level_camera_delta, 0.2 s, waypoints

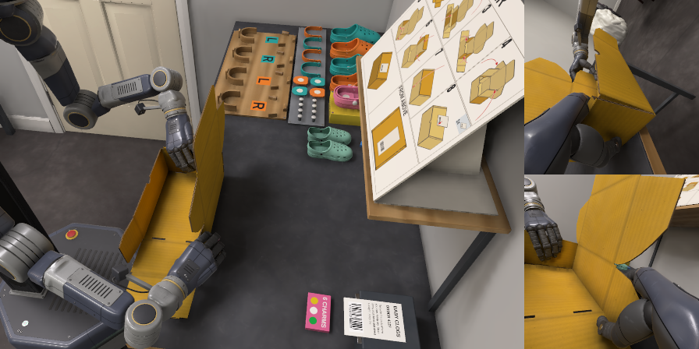R -126 815 510, 9 73 68, 61 -58 54, 37, tips 20 29 123, 20 82 125, 4 81 125, -12 75 122, -28 76 109. L -181 807 778, 40 90 -16, 7 14 99, 4, tips 16 -39 122, 21 -57 124, 4 -59 124, -13 -61 121, -28 -63 109. Base. Camera 1618, 2 73 68, 100 -2 0

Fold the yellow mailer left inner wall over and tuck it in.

R498507502500499500509t495490502i501497500m500500500r500500500l500500500 L501512502496499501496t500476489i499512495m500510496r500504498l501504500 B500500500
